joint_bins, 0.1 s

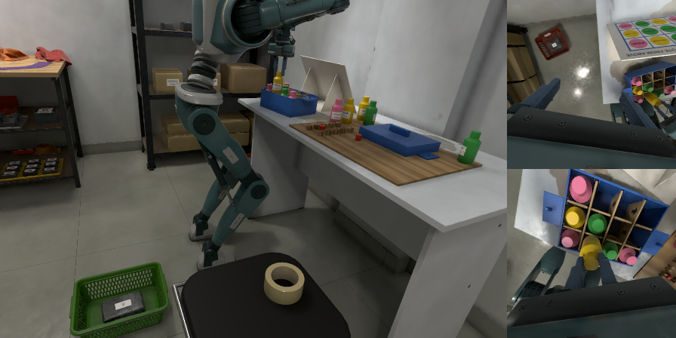R joints 106 6 -103 114 -79 73 58, 297 42 922, 0 0 -100, 73 -68 0, 25. L joints 136 51 -125 83 -64 96 10, 482 351 1108, 1 0 -100, -26 -97 0, 110. Torso joints 355. Base. Camera -321 -1284 1119, 33 84 -43, 94 -34 7

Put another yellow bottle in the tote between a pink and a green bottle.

126 127 126 128 126 127 128 39 128 128 128 128 128 128 128 255 128 128 128 128
